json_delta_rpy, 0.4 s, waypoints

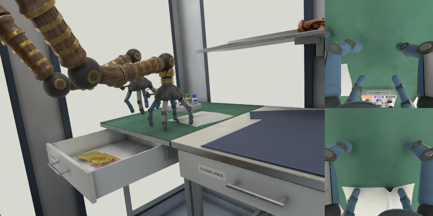R 716 -28 819, -3 0 -100, 82 57 -2, 175, tips 0 -97 179, 96 0 179, 0 98 179, -97 0 179. L 731 196 869, 11 0 -99, -70 71 -8, 119, tips 0 69 179, 69 0 179, 0 -69 179, -69 0 179. Base. Camera 1 -883 1083, 61 77 -17, 77 -63 -11

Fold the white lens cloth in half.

{"right": {"position": {"x": -14.7, "y": 3.1, "z": -1.4}, "rotation": {"roll": 0.0, "pitch": 0.6, "yaw": 0.8}, "thumb": {"thumb_x": 0.0, "thumb_y": -1.5, "thumb_z": 0.0}, "index": {"index_x": 2.1, "index_y": 0.0, "index_z": -0.6}, "middle": {"middle_x": 1.4, "middle_y": -1.6, "middle_z": 0.1}, "ring": {"ring_x": -2.3, "ring_y": -0.5, "ring_z": 0.0}}, "left": {"position": {"x": -0.1, "y": -0.1, "z": 0.1}, "thumb": {"thumb_x": 0.0, "thumb_y": 0.3, "thumb_z": 0.0}, "index": {"index_x": 0.4, "index_y": 0.0, "index_z": 0.0}, "middle": {"middle_x": 0.0, "middle_y": -0.2, "middle_z": 0.0}, "ring": {"ring_x": -0.4, "ring_y": 0.0, "ring_z": 0.0}}, "base": {"forward": 0.0, "left": -0.1, "turn_left": 0.0}}
